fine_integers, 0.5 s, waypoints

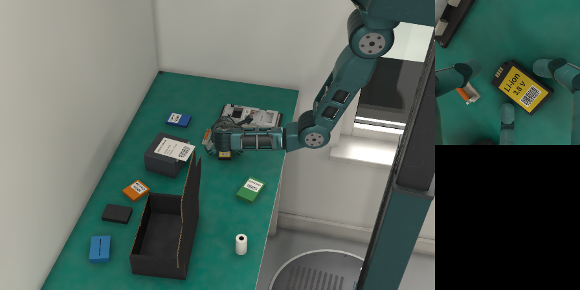R 478 -82 28, 13 -42 -90, -27 86 -43, 68, tips 0 -43 152, 37 21 152, -36 21 152. Base. Camera 53 1259 1340, 23 -69 -68, -95 -32 0
47814,-8153,2777,-4571,29637,-6785,6794,0,-4253,15224,3650,2108,15240,-3649,2106,15239,0,0,0

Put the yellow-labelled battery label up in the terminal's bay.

47837,-8294,2498,-4574,29612,-6768,6848,0,-4202,15225,3659,2155,15245,-3659,2155,15244,4,0,3
